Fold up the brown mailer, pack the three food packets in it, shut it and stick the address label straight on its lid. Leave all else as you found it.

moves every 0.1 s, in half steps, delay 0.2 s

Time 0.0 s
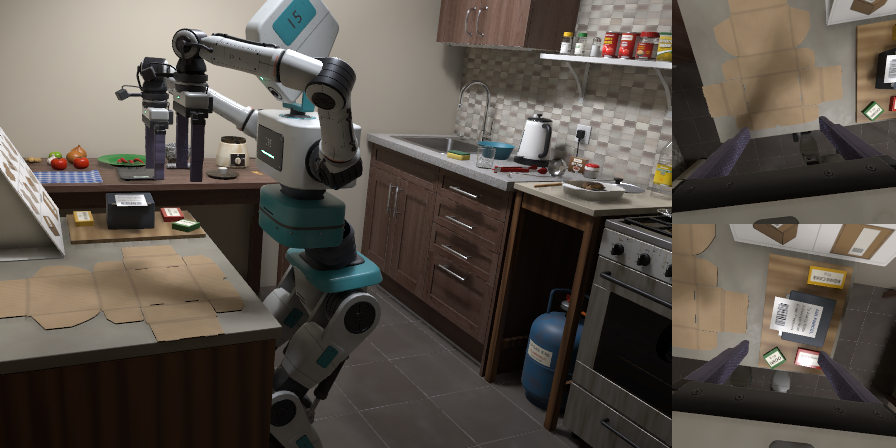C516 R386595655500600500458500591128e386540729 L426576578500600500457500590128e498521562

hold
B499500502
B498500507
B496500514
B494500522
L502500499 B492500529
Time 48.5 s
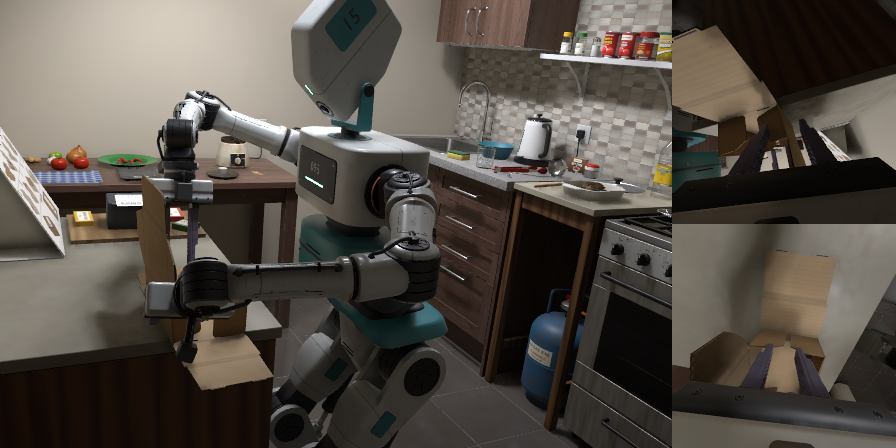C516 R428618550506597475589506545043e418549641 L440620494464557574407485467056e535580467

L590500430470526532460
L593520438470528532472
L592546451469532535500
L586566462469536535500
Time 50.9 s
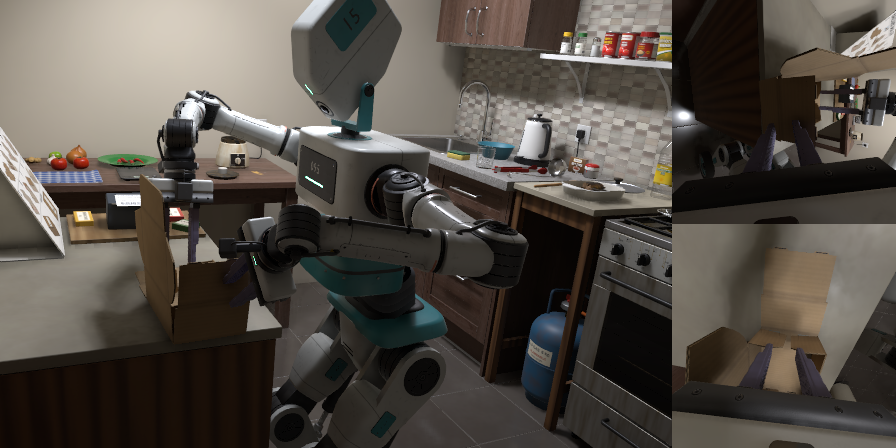C516 R428618549506597475589506545043e418549641 L462611504457566562465425556048e565574470

L485540528481490501500
L487544525475490497500
L494544516466492492500
Re499506498 L497538508458494487488e460502488
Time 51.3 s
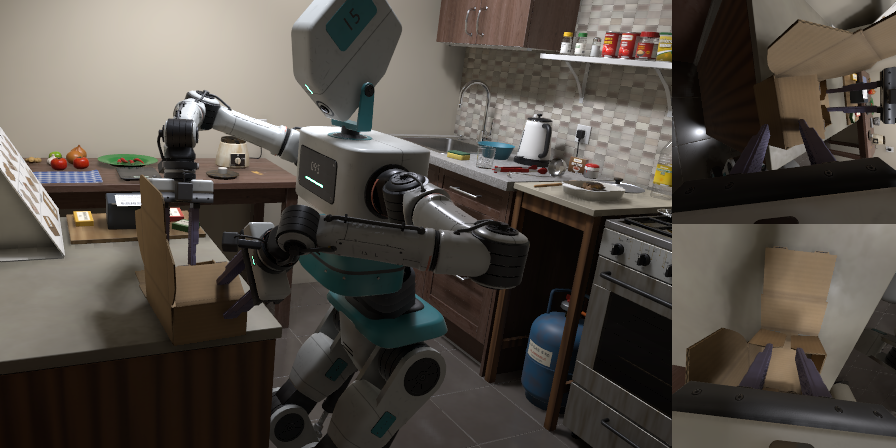C516 R428618549506597475589506545043e418549641 L459619510451572550466432564054e566574470

L500530500447496481500e428500482
L503526497437496474480e389498479
L501518491433496474500
L500508489434498476497
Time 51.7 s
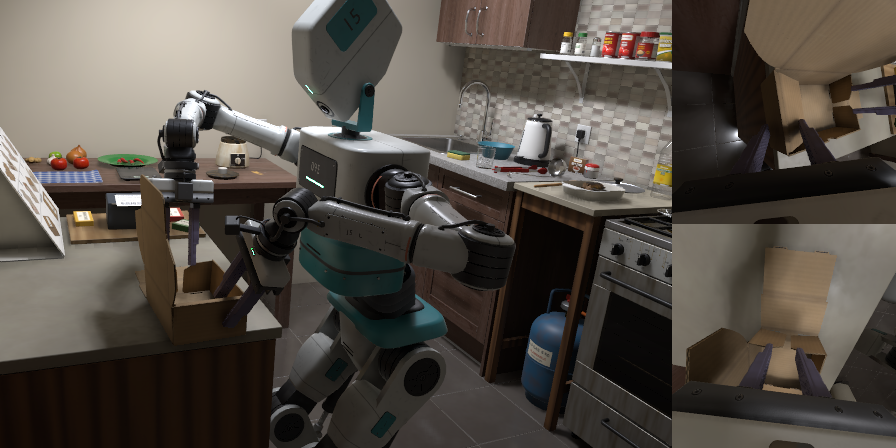C516 R428618549506597475589506545043e418549641 L458625512458588521457461581040e551574467

L503504486438498476500
L505502485445500477491
L505500487465500484500
L507502486486500493490
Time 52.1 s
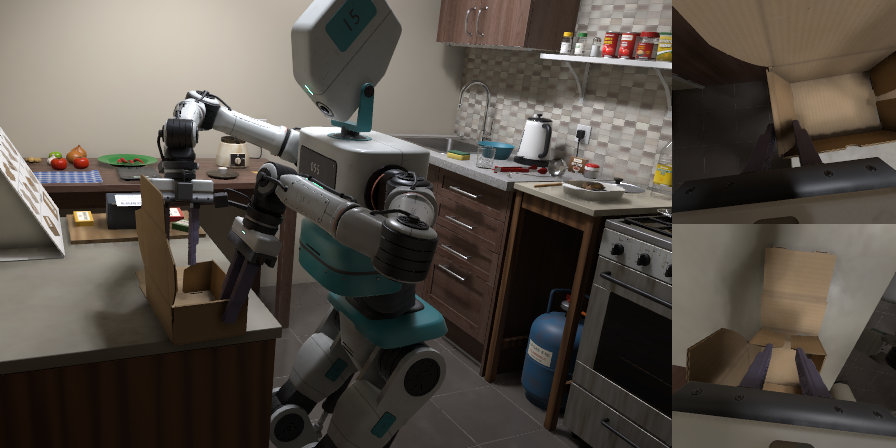C516 R428618549506597475589506545043e418549641 L459627510473594481453504588032e527572468

L508506484502500499490
L508508484508498503490
L506506489510498504490
L503508492512500504490
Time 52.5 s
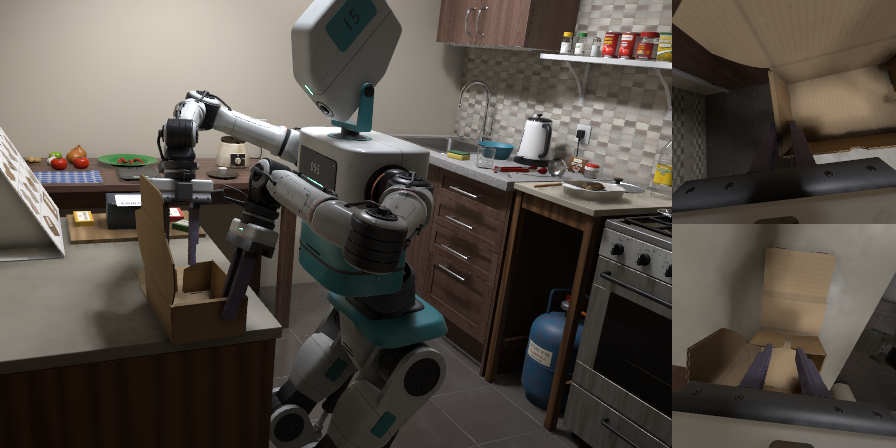C516 R428618549506597475589506545043e418549641 L459626509475593472454514588020e523572468

L502508495515500505480
L502506495513500505500
L501506497507500501500
hold
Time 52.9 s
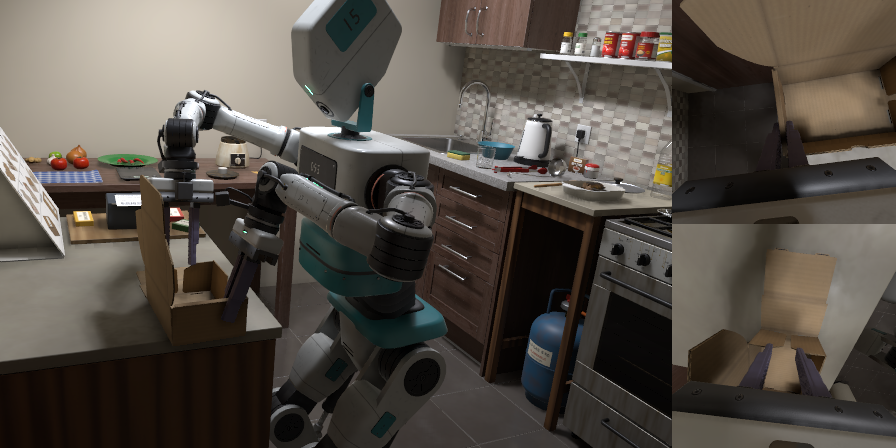C516 R428618550506597475589506545044e418549641 L459626508470594483453501588009e533573467

hold
hold
hold
R512490504
R524464505503492501460 L502506499
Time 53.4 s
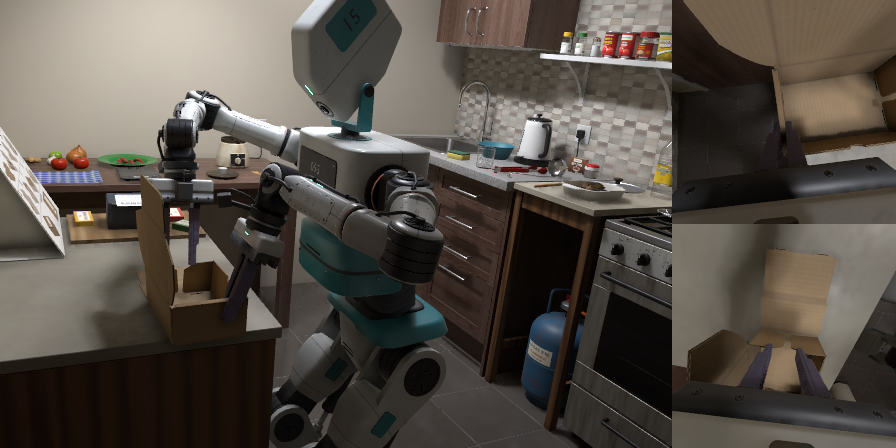C516 R428618550506597475589506545043e418549641 L459626508469594484453500588008e533573467

R528458499493464509460 L496506512
R525470492485434517460e499496513 L488506529502502499500
R521482487481418523465 L480506545502506499500
R522486484481414523500 L478506552502506499500
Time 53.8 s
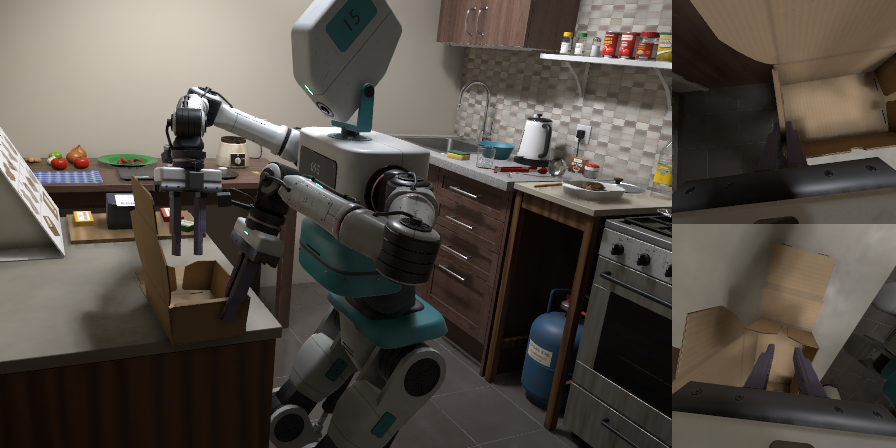C516 R434611550507596473574514566014e418547642 L458626511469594484454500589008e530573467

R522490480481412523500 L481506549502506499500
R517494473481412523500e494522492 L485506541502506499500e459496511
R508498451487412525500 L490506524
R503500429492416527500
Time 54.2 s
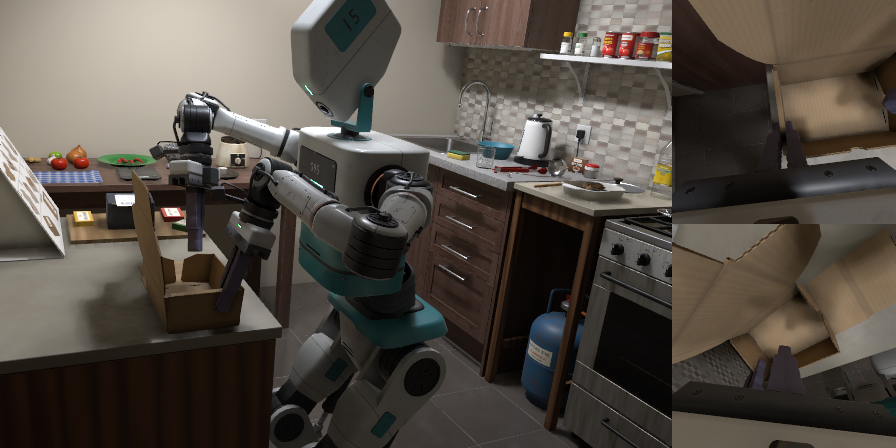C516 R437609546510593465524532592000e417550643 L455626519469594484456501590008e520573469

R507508413496432521500
R514516408498452516500
R522530411498474510500
R527542424e531516429
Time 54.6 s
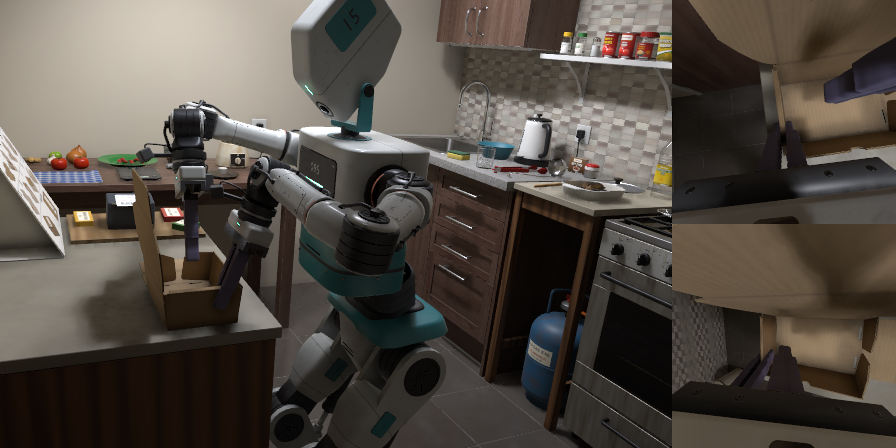C516 R439609530514593467467536587000e419554630 L454626522469594485457500590008e517572470

R518540454
R504528483
R497516499
hold
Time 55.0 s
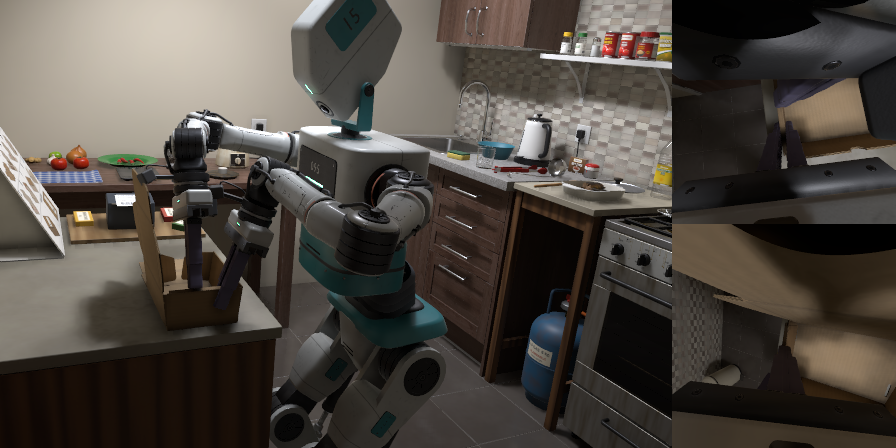C516 R444616517513593467459536584000e425558614 L454626522469594485457500590008e517572470

hold
R497526499 L501506502502502499509
R497536499
R497544499
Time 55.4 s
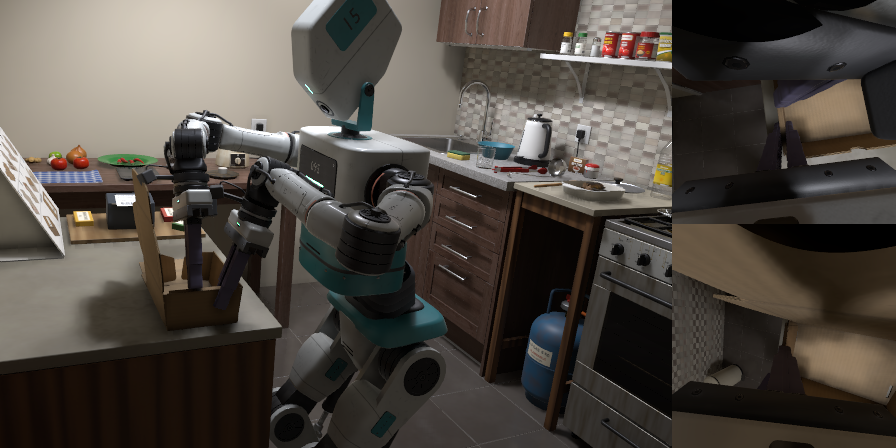C516 R444616517514593466459536584000e425559614 L454626522469594485457500590008e517572470

R497550499
R497552499
L501506502502500499500
hold
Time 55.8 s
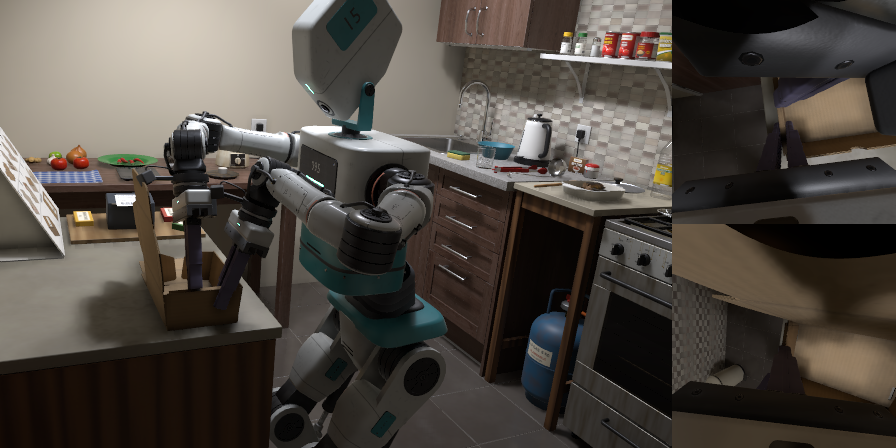C516 R444616517515592464460538583000e424560615 L454626521469594485458500591009e518572470

hold
hold
L501506502502502499509
hold
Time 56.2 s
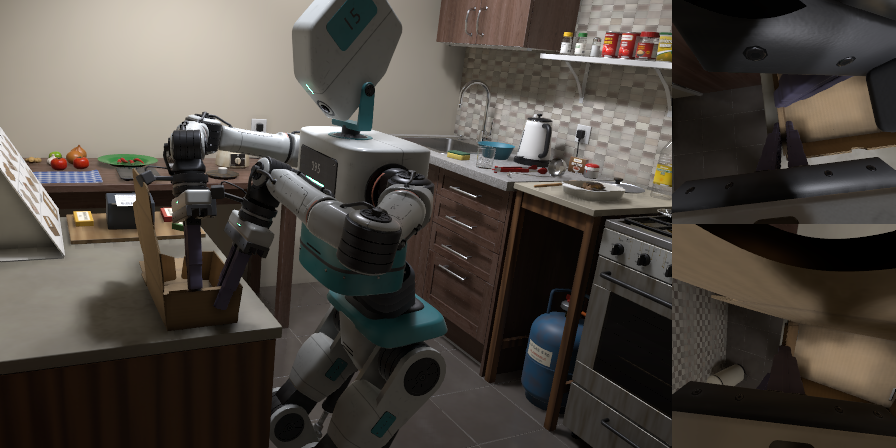C516 R444617517515592464460539583000e424560615 L454626521468594485457500590009e517572470

hold
hold
hold
hold
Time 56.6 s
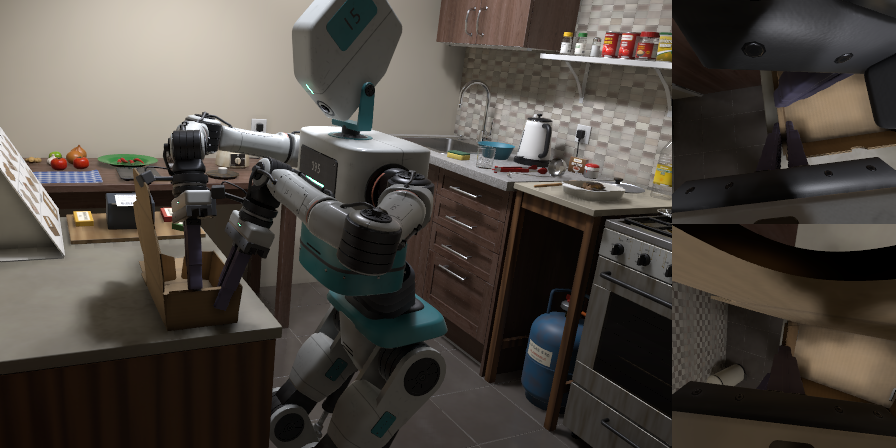C516 R444617517515592464460539583000e424560615 L454626521468593484457501590010e518572470

R493514509 L501504502503500497490
R487482525
R470462564e477468559 L500504500
R456450603498502501500e462470600
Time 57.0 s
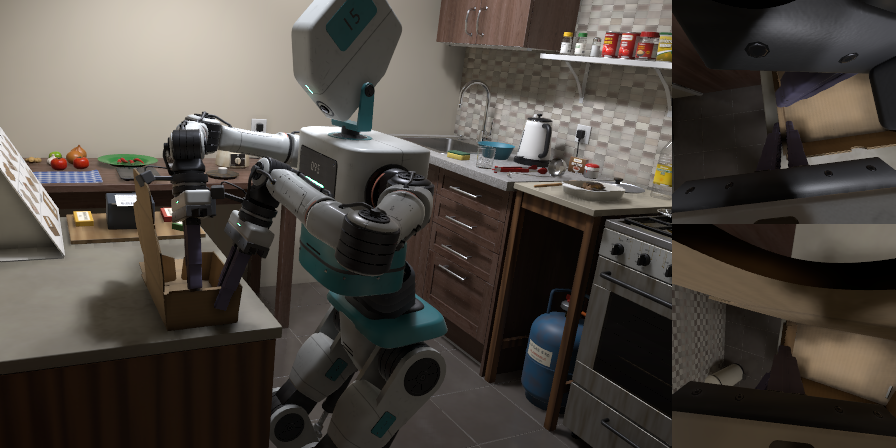C516 R442616520514593467460536584000e424559616 L454626522469594485457500590009e517572470

R449464623496508495500e457488632
R451476627493516488500e464506649
R453482628490520487500
R453486628489520485500
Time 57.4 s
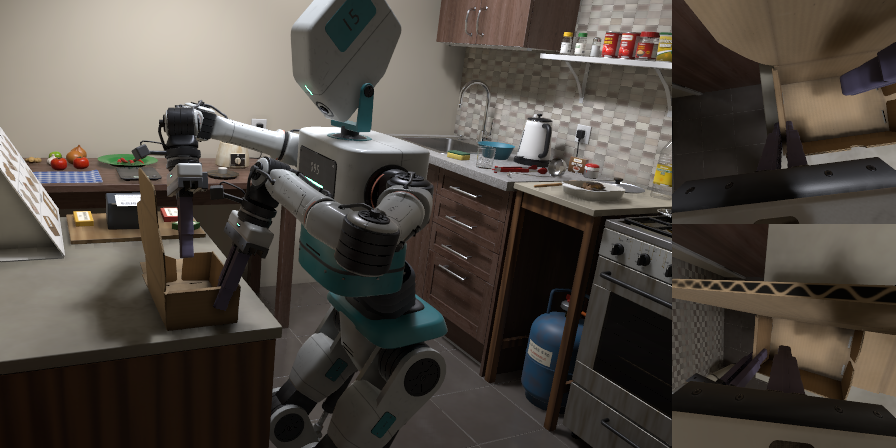C516 R433607544515591462466541585000e416556643 L454626522469594485457500590009e517572470

R453486628489520485500
R453488628489520485500e528528651
R456488629489520483500e545526644
R455492627489520483500e558528634 L500504500502500499500
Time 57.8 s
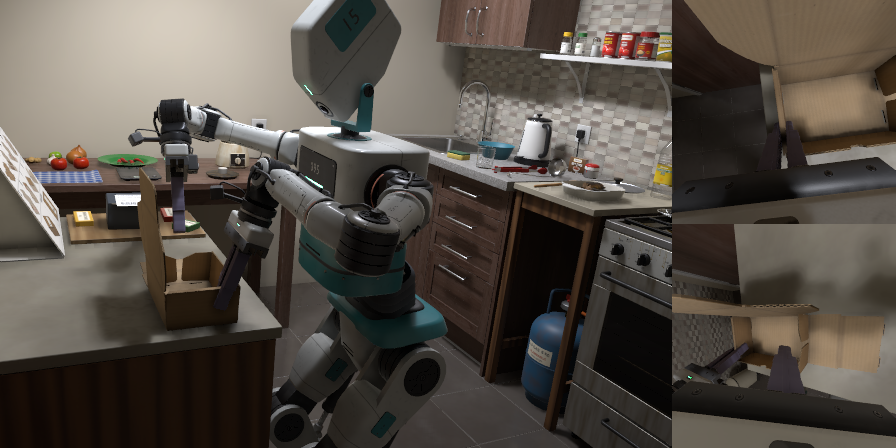C516 R422604571517586452484551584000e417562677 L454626522469594485457500590009e517572470

R463518624489518485500 L502504499507500501500
R471546618492514486500 L503504497513500505500
R479570611493512488500 L502504495516500506500
R485584595494508490500 L502504495516500506500
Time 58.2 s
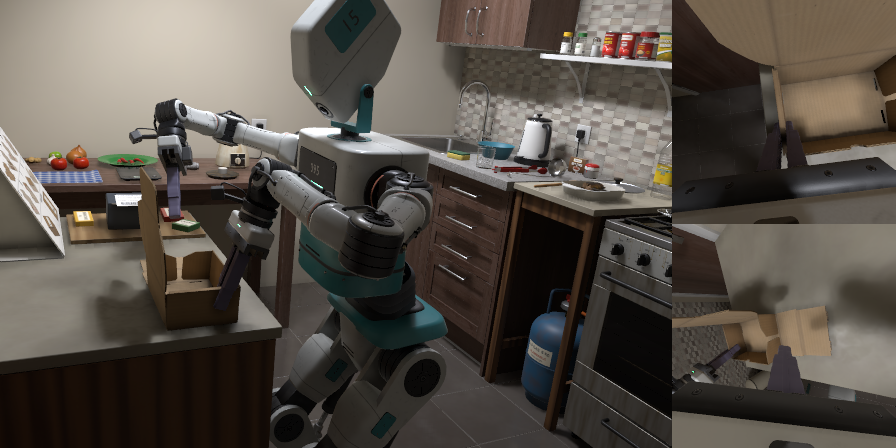C516 R415606594519580443499558581000e427568698 L454626521467594488457497590009e519573470

R495590550497504493500 L502504495516500506500
R506584500501502497500 L502504495516500506500
R522552454 L502504495510500504500
R532516431e465502469 L501504497
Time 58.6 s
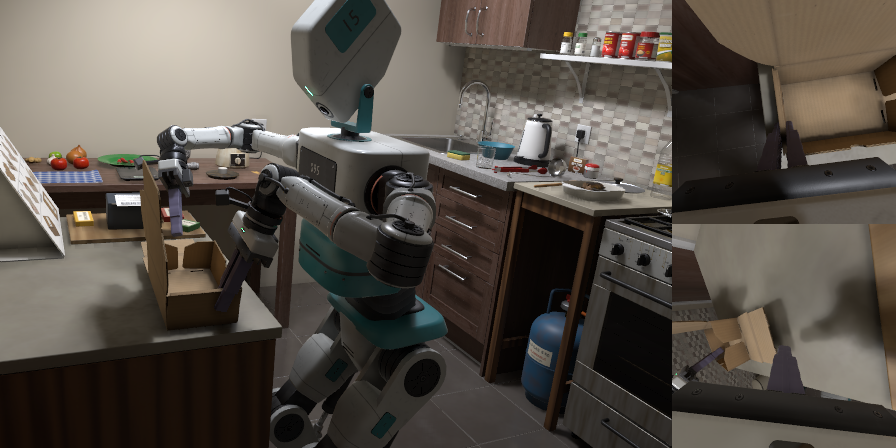C516 R413626609521576438507562578000e441575713 L454626520462592501459482589009e532575467

R522500450e472492475 L500504500494500496500
R508498482500500500500e492498492 L499504503486500493500
R503494492490500496500e503502503 L496504506485500491500
R505486487484500492500 L496504506486500493500
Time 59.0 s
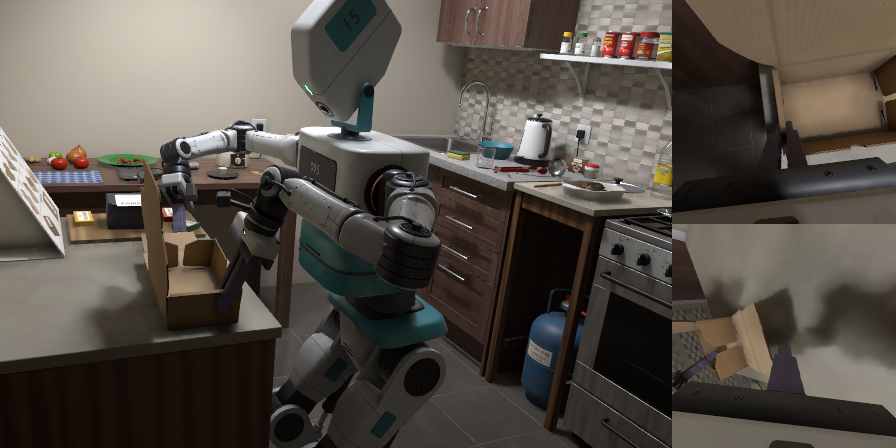C516 R418628599521577439507561579000e436575708 L454626520463593499458484590009e532575467

R513456473484500492500 L498504505486500493500
R519428457485498495500 L498504505486500493500
R529422438485490506500 L499504503491500495500
R535434427484480518520
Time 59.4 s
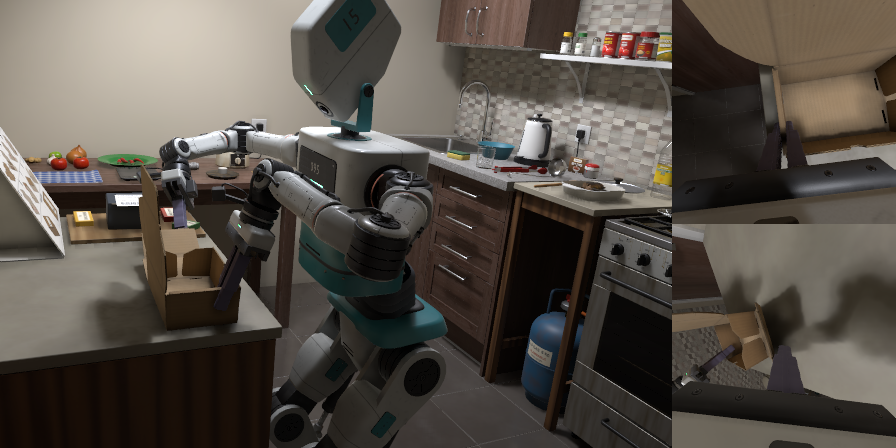C516 R420619593525568431510569571000e436575708 L454626522468594487457498590009e519573470

R539458421485474526500
R536484425486472530540
R528510443491478530540
R518528460497486529540
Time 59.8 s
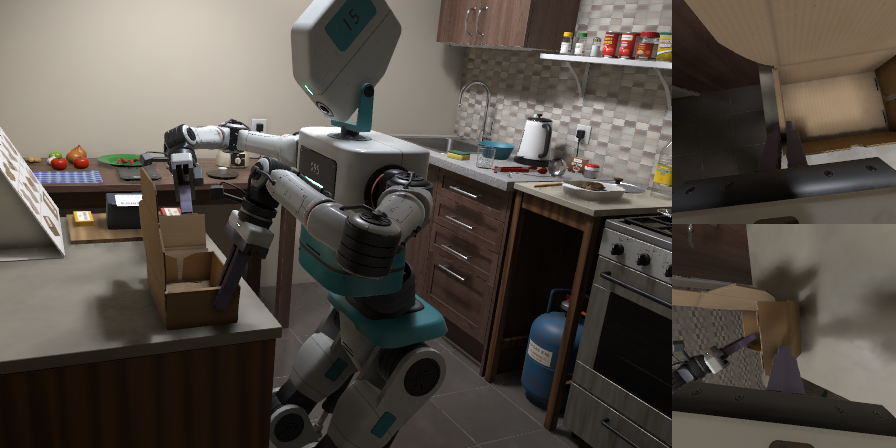C516 R427610579526565428489576564000e430574701 L454626522469594486458500591009e518573470

R515534468500498522500
R516532470504506516506
R515540472511510515500e478486464
R513542475516510517500e474480448
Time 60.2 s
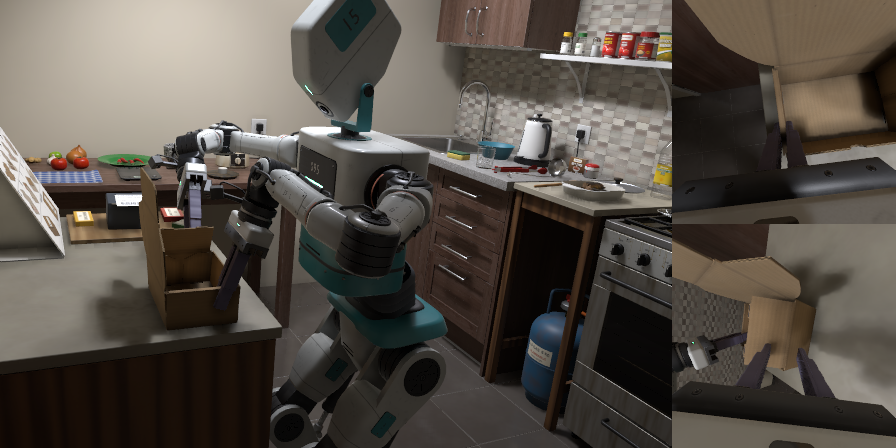C516 R431615570518568429470573562054e424574694 L454626522469594486458500591009e517573470

R508542484526508522500e470468432 L500504500
R504538494536508529488e468460412
R500528500547506535500e469446383
R497518503556506535481e478428358
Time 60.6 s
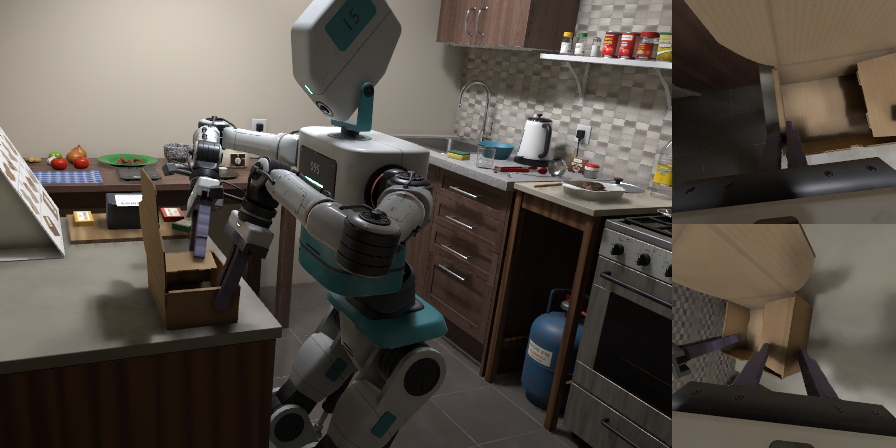C516 R434623566503579439465558573054e419570683 L454626522469594486458500591009e517573470

R493512505559504538500
R495504504559502538495
R495504509558502535500
R494502511549500529490
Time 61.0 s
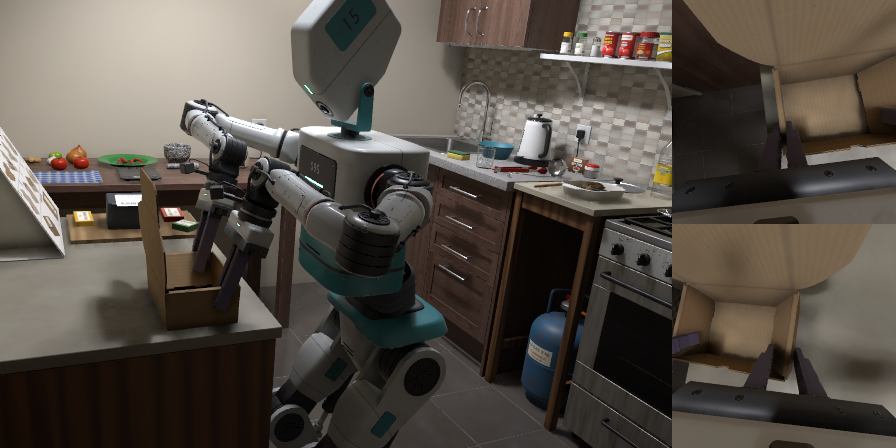C516 R433626567477594475457513589032e415556655 L454626521469594485457500590009e517573470

R495502513531500517492
R496504510513500505490
R493508514499500498490
R493508514494500496490
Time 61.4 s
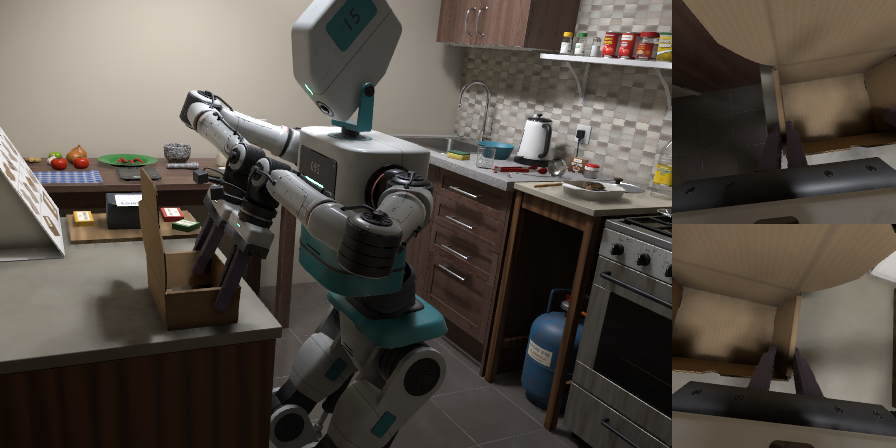C516 R432626568461592500458483589028e420548631 L454626521469594486458499591009e518573470

R497504508491500495490
R500506504489502494490
R499506503486502493476e490506539
R499506503487500490500
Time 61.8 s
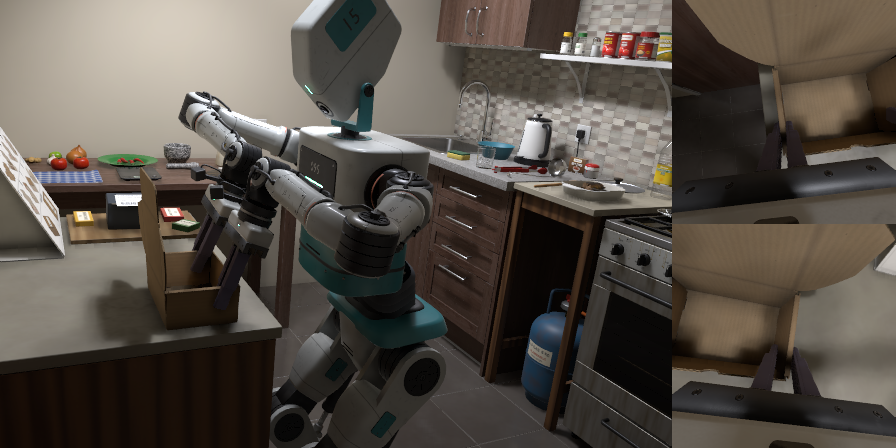C516 R432626569465593491458492590024e418550639 L454626522469594486458499591009e517573470

R498504505493500494500
hold
hold
hold
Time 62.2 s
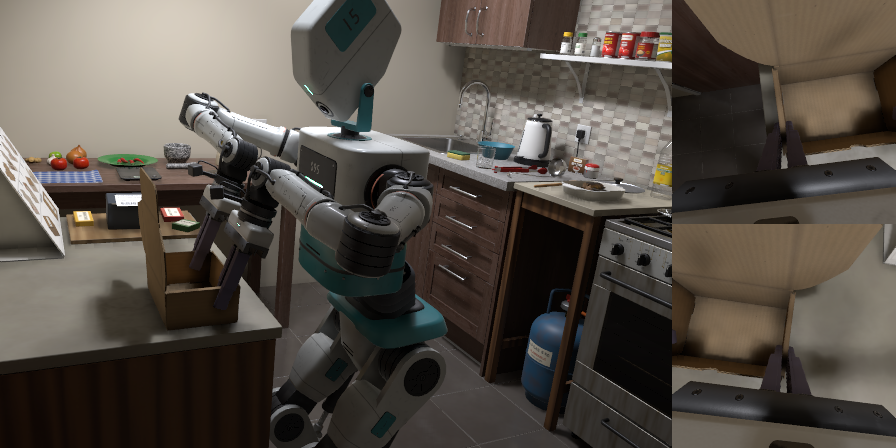C516 R431626569468593485457500590009e417551644 L454626522469594486457500590009e517573470

hold
L499504498499500498521
hold
hold
L501504497500500500500
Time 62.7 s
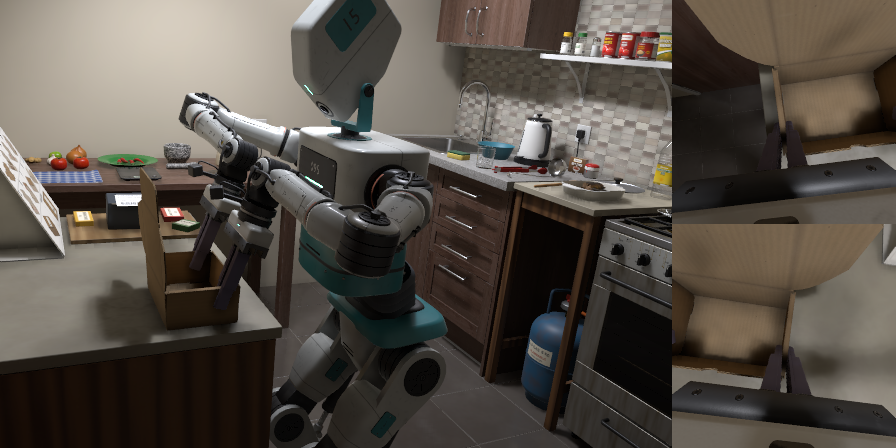C516 R432626569468593485457500591009e417551644 L454626522469594486457500591009e517573470

hold
hold
L506482504
L516454508
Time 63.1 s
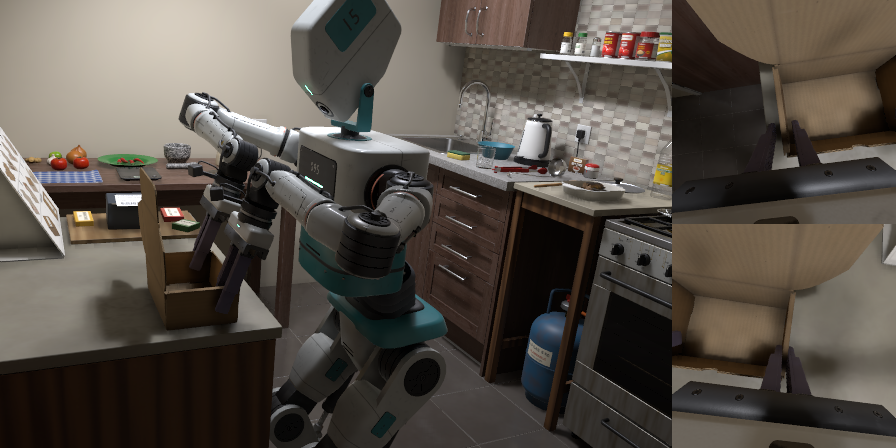C516 R432626569468593485458499591009e417551644 L454627521469594486458500591030e517573470

L506432515509498496470
L480422524527500487500
L448432537542502482500
L421458550549504482500e450496521
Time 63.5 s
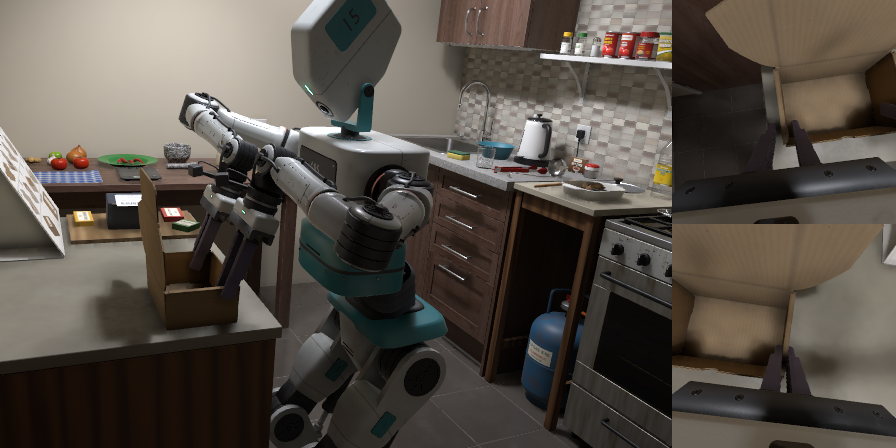C516 R432626569468593485458500591009e417551644 L455616524471595490457496590030e516568471

L408484566547506487500
L407498580537506495500
L419506592524504501500
L431514600512500502500
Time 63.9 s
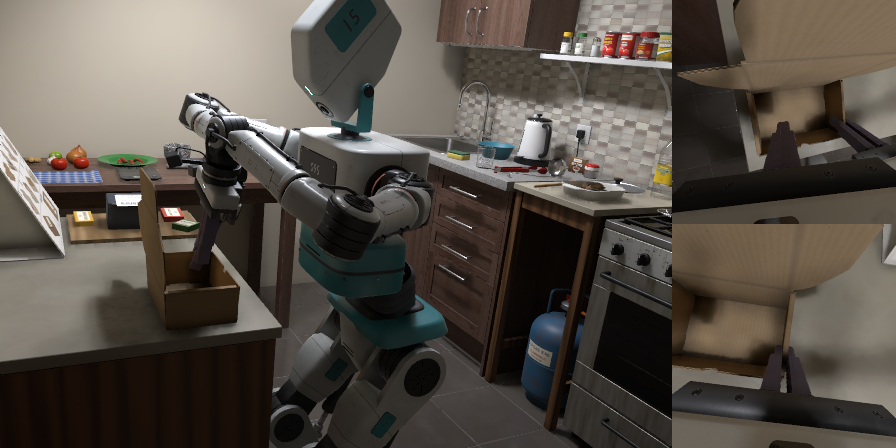C516 R432626569468593485458499591009e417551644 L438608536483596524458471586000e503569477

L440526601
L450538594e435504557
L466542568
L484536530
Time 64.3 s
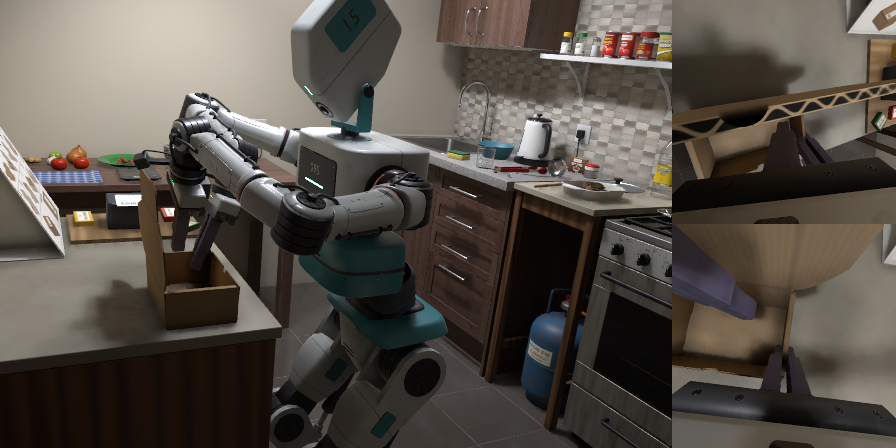C516 R432626569468593485458500591009e417551644 L425611555484593532459464584000e490571486

L496526506
hold
hold
R502506499499498498509 L499524498
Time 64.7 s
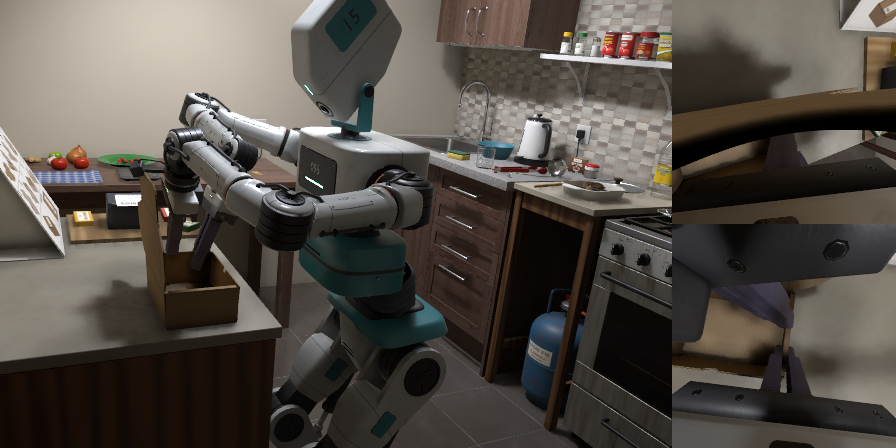C516 R431626569468593485458500591009e417551644 L421616564483593532459464584000e484573491

L499534498
L499542498
L499550498
R502504499501500497509
